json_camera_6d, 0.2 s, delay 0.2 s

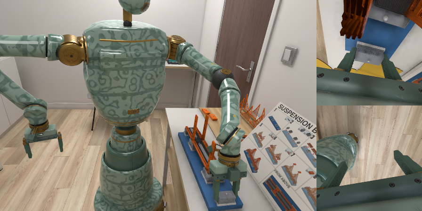R -492 202 863, -5 90 44, -91 13 -38, 110. L 226 301 662, -1 98 19, 98 -2 19, 58. Base. Camera 1376, 5 -90 -44
{"right": {"position": [-0.492, 0.202, 0.863], "rotation": [0.401, 0.422, -0.813, -0.915, 0.133, -0.382], "gripper": 0.110}, "left": {"position": [0.226, 0.301, 0.662], "rotation": [-0.190, -0.192, 0.963, 0.982, -0.024, 0.189], "gripper": 0.058}, "base": [0.000, 0.000, 0.000]}

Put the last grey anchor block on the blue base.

{"right": {"position": [-0.491, 0.202, 0.863], "rotation": [0.401, 0.422, -0.813, -0.914, 0.133, -0.382], "gripper": 0.110}, "left": {"position": [0.226, 0.301, 0.662], "rotation": [-0.190, -0.191, 0.963, 0.982, -0.022, 0.190], "gripper": 0.073}, "base": [0.000, 0.000, 0.000]}
